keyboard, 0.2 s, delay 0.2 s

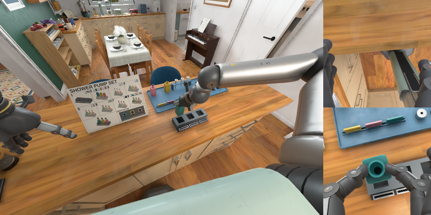R 120 466 452, -11 81 58, 97 -2 22, 21, tips 0 -21 145, 23 80 144, 0 18 146, -23 78 145. L -392 350 164, 0 100 0, 98 0 22, 126, tips 0 76 145, 23 -74 147, 0 -74 147, -23 -74 147. Base. Camera 1589, 0 75 67, 100 0 0

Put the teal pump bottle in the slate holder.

R> d1 f10 s2 x14 thumb 0 -3 1 index 0 1 -1 middle 0 6 2 ring 0 2 -1
